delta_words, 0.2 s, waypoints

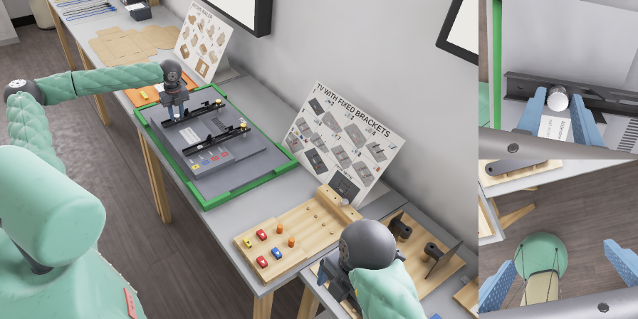R 210 729 335, 0 100 0, 54 0 -84, 110. L -258 927 1224, 0 100 0, 87 0 49, 31. Camera 1019, 0 69 72, 100 0 0

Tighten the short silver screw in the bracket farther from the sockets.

R right 0 tipaway 0 L right 1 near 1 tipaway 0 close 17
